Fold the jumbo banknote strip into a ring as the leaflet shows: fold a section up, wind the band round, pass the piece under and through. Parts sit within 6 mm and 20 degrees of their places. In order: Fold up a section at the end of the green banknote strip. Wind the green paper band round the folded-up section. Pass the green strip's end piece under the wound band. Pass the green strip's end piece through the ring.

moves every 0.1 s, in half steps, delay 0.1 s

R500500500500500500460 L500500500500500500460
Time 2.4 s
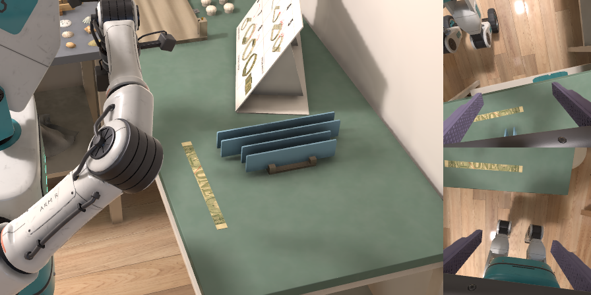C540 R460725517500600500522500402128e469670443 L448743594500600500479500598128e377684617

R509508505500506500460 L498520502501502504460
R522520513500516500460 L493550505502506510460
R539534522500524500500 L488580510502512514500
R550542528500532500500 L479602517502516516500
R554548530500536500460 L472612524500518514460
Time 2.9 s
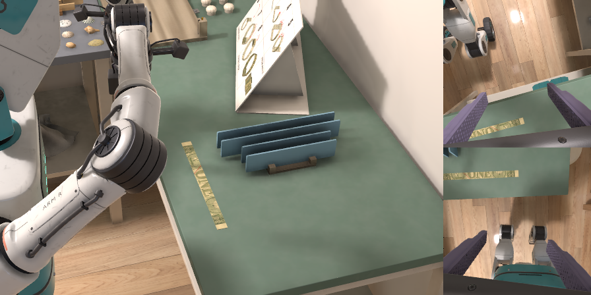C540 R467732521500600500504500400089e471673447 L446760596490599502487497599090e382688620

R556548533500536498460 L465610531500518510460
R550544530500532498460 L462598535501518506460
R543538525502528498460e505514521 L467580533500518500478
R539536520502526500460e503514519 L469570532498518498500e460552510
R535536520500524500465 L469566534499522494500e464478486
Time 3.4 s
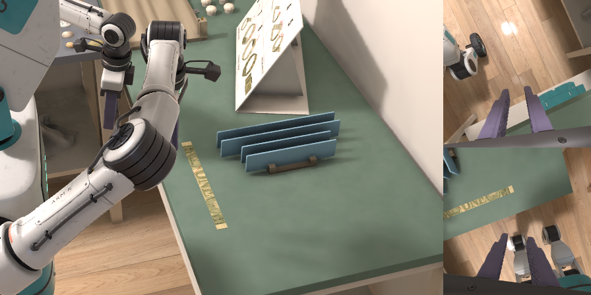C540 R481744529500600500474500403014e473678454 L436786605486599503505498600028e376705626

R535538520500522498500 L468562540502524490500e468426471
R535538520500522498500 L465560543500524488500e472432469
R533542519500522500500 L468562548501532480500e464448468
R535548522502522500500 L472564550503542468500
R535550520502522498500 L477560545504550460500
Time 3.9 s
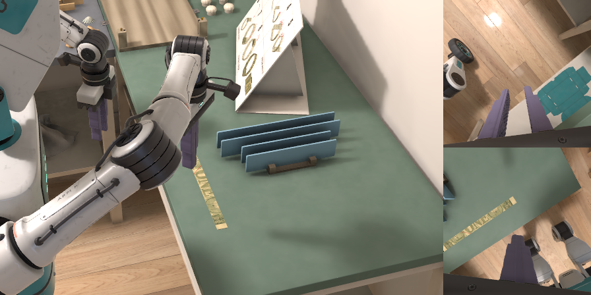C540 R490756534499600500454499411000e475685461 L428804618505600505534493594028e366690618

R533554519500522498500 L489548531507556455500
R532558519500522498500 L500538512509560451500
R530558517500520498500 L512524490514558448500
R530558517500518500500 L522512477516556446500e507506507
R526554514500516500500 L530502452517558444500e511520518
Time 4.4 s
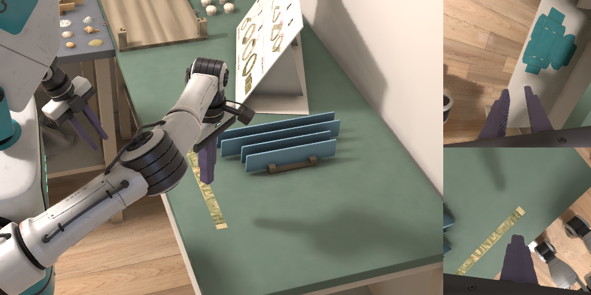C540 R499771539499600499437499422000e477696468 L429813619552586499567460562028e360688614

R522548513500514498500 L537492431519560440500e497546522
R515532508500510498500 L542474411522560433500e494560525
R508512503 L538462397523558431500
L532450385523554429500
L522440382521552428500
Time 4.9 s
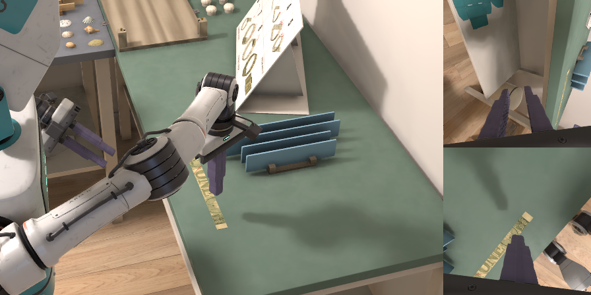C540 R502779541500600499431499427000e477700471 L438805594586543473547413513028e361704621

L510440394516546436500
L501446413512536445500
L498464445507522465500
L499486478502510486500
hold
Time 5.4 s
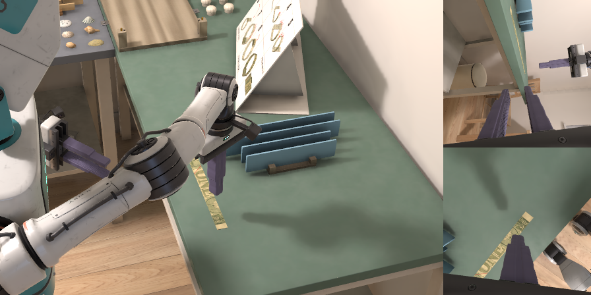C540 R503779541500600500432500427000e477700471 L439794574587511452509401495028e365715625

L500500502500500500500
hold
hold
R497516508
R495542517
R496554516
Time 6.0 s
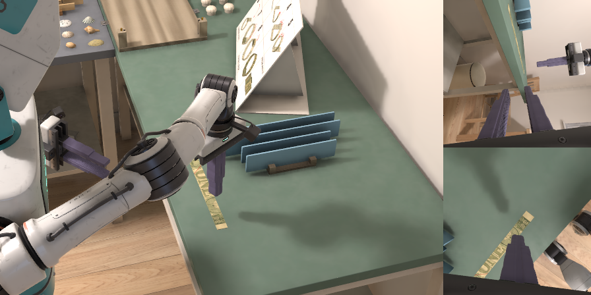C540 R502783543500600500432500427000e477703473 L439794574587511452509401495028e365715625

R497552508
R500544502
R500534500
R500524500
R500520500
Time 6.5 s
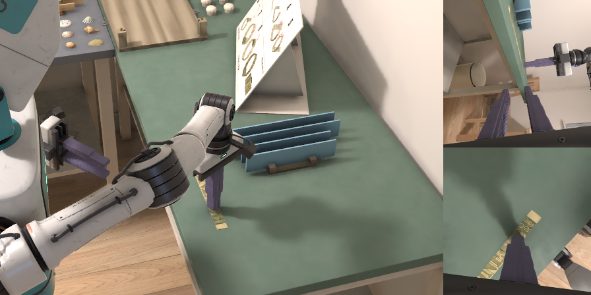C540 R502794544500600500432500427000e477709475 L439794575587511452509401495028e365715625

R500514498
hold
hold
R500506500500490500500
R502508500500478500500
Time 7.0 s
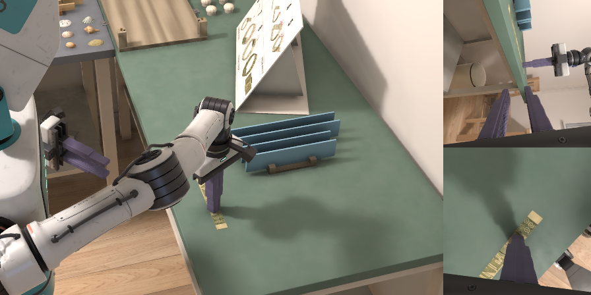C540 R502795544500600500434500425000e478710475 L439794575587511452509401495028e365715625

R500508498500470500500
R500508498500466500500
R500508498500464502500
R500508498498464502500
R500508498498464500500
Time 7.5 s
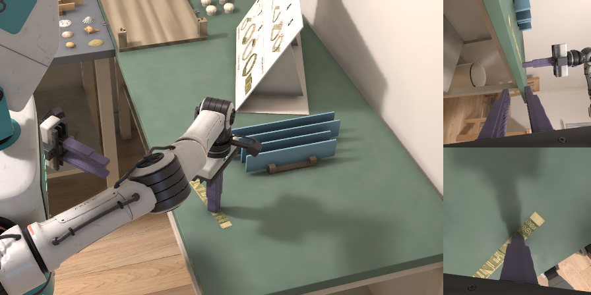C540 R502795544500600500460500409000e478711474 L439794574587511452509401495028e365715625

R502508500500464500500
R500508500500464500500
R500508498500464500500
R498508498500462500500e502502500
R498508498500464500500e502502502
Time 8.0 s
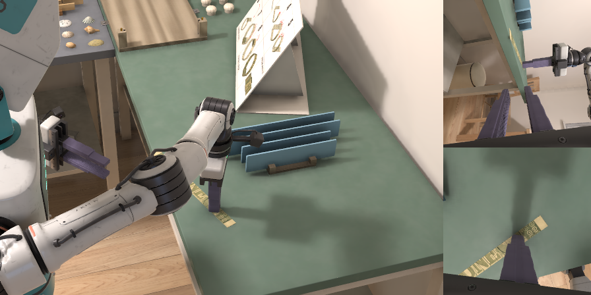C540 R502795544500600500492501400000e479712474 L439794575587511452509401495028e365715625

R500508498498468502500e498506502
R500508498498474502500e497504504
R500508498500484500500e502504500
hold
hold
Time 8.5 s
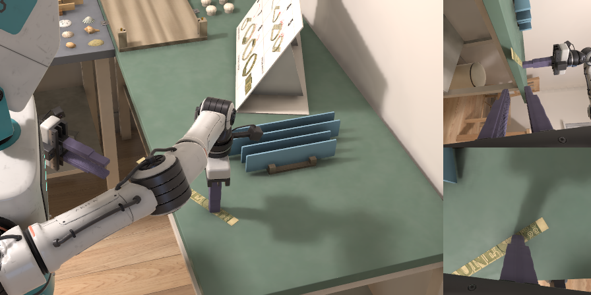C540 R502795544500600500511500401000e479712474 L439794574587511452509401495028e365715625

hold
R498508498498490500500
R498508498498482500500
R498508500500476500500
R498508498500472502500
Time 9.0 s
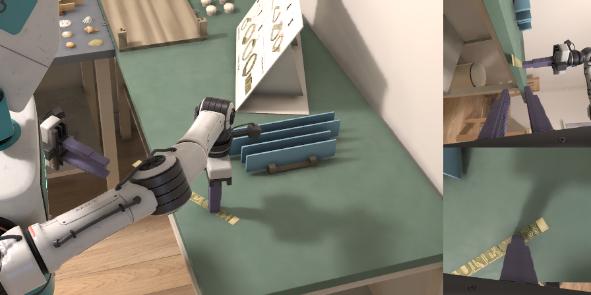C540 R502795544500600500522500403000e479712474 L439794575587511452509401495028e365715625

R500508498500470502500
R500508498498470500500
R500508498498472500500
R498508500500478500500
R498508500500488500500
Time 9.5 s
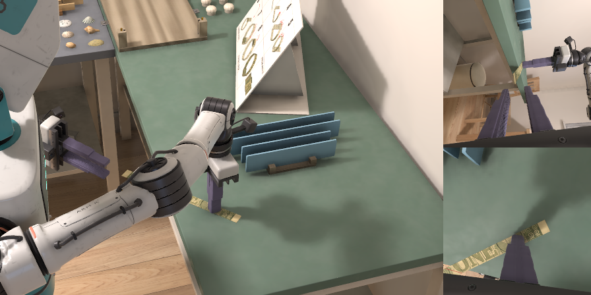C540 R502795544500600500546500411000e479713473 L439794575587511452509401495028e365715625

hold
hold
R498502498 L508504501498500498500
R498496498 L514508500498498498500
R500478500 L516508500498498498500
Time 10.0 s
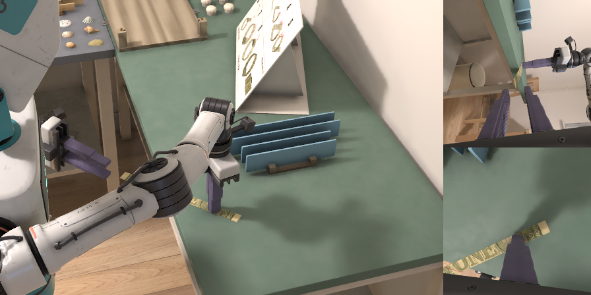C540 R502795544500600500547500412000e479713473 L441795575587509452508400496028e366717625

R498454498500502502500 L514508500498498498500
R488428488498518514500 L514508500498498498500
R473414476494538527500 L514508500498498498500
R468434471493548535500 L515504496498498498500
R464464470492552537500 L515500494
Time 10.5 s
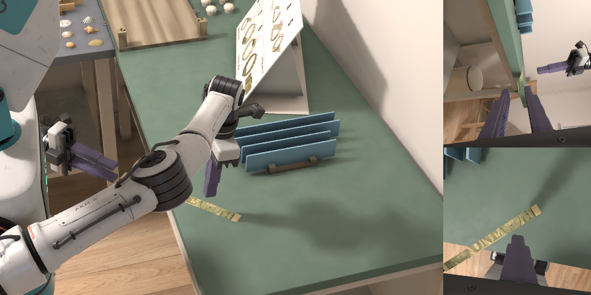C540 R497778539483599499525503403000e479707471 L445796574588506453506400497028e369722626

R464478470492556539500 L517500493500500498500
R464476470490556539500e520506465 L518500491499500496500
R466476471486552540500e515510466 L518500491
R468474471484550540500e517514468 L520498489498500498500
R472474473484550542500e516516460 L522498489498500498500
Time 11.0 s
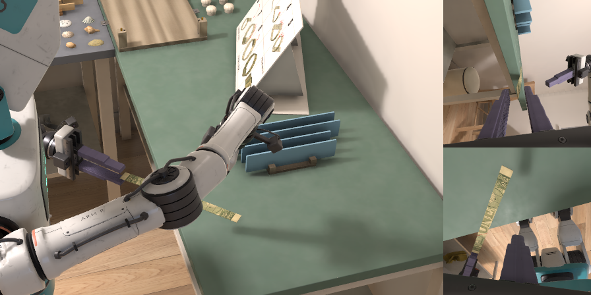C540 R488771531450586506473492404000e485710461 L450796572588504453503400499028e371725627

R473474476484550542500 L522500489498500498500
R475472476479548543500 L522500487498500498500
R477470476477544545500 L522498487499500496500
R481470477475542545500 L522498489
R483468477475542547500 L522500489498500498500
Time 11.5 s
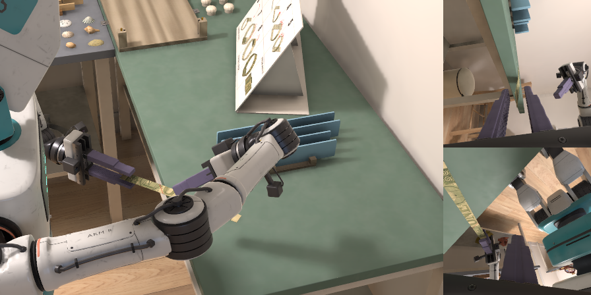C540 R481763525424562521445457429000e489715449 L456796569588500453500400500028e373729627

R485466480474540549500 L522500489498500498500
R489466480472536548500 L522500489
R493466481472534550500e505514454 L520498489500500498500
R495464481472534550500e504514446 L520498489498500498500
R497462481472530552500e502520448 L518500491
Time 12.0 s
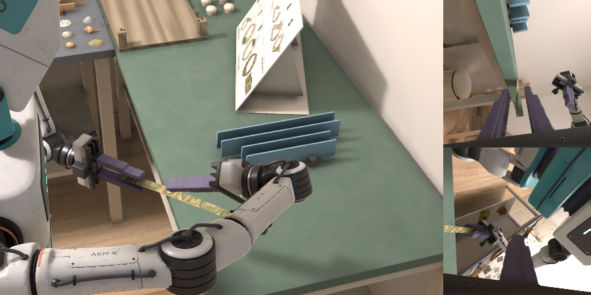C540 R478753519413531538456418465000e491720435 L462796565588498453498400501028e377733627

R501462482472526554500e501524456 L515500492500498498500
R505464483471524556500e499518451 L515498492
R507464481473524557500 L515498492498500498500
R511462481475520559500 L511500494
R515462482475516561500 L509500495
